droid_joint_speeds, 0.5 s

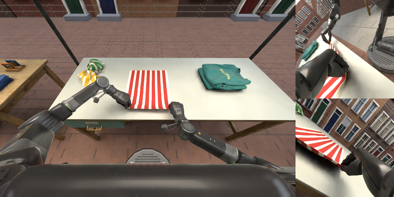R joints 6 43 -53 118 -41 -52 82, 417 -157 855, 57 5 -82, 82 7 57, 0, tips 15 42 125, 21 51 126, 5 49 126, -13 47 122, -28 49 109. L joints 45 39 -56 80 100 -77 -83, 419 152 853, -3 -12 -99, 31 94 -12, 0, tips 10 -42 124, 21 -48 125, 0 -53 128, -12 -46 121, -27 -49 110. Torso joints 364. Base. Head 0 54. Camera 66 0 1447, 58 0 -81, 0 -100 0

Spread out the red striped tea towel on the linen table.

[-0.10, -0.03, 0.00, -0.09, -0.15, 0.05, 0.11, 1.00, 0.000, 0.000, 0.000, 0.000, 0.000, 0.000, 0.000, 0.000, 0.000, 0.000, 0.000, 0.000, 0.000, 0.000, 0.000, -0.01, -0.06, -0.09, -0.05, -0.11, -0.06, -0.15, 1.00, 0.000, 0.000, 0.000, 0.000, 0.000, 0.000, 0.000, 0.000, 0.000, 0.000, 0.000, 0.000, 0.000, 0.000, 0.000, 0.000, 0.000, 0.000, 0.000, 0.00, 0.00]
